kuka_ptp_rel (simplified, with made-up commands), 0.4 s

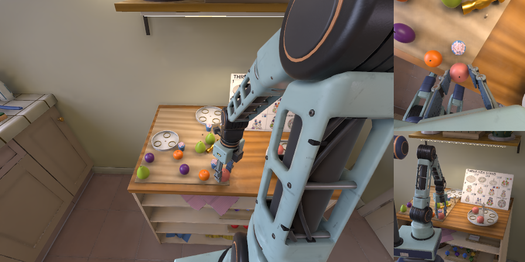R joints 19 12 12 134 -4 35 -36, 360 -43 49, 0 0 -100, 53 -85 0, 49. Torso joints 328. Base. Camera 3 122 621, 73 -11 -67, -15 -99 0

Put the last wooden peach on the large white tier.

PTP_REL {A1 0.16, A2 -0.96, A3 0.14, A4 -0.24, A5 0.41, A6 1.15, A7 -0.37}
GRIP(41.7)
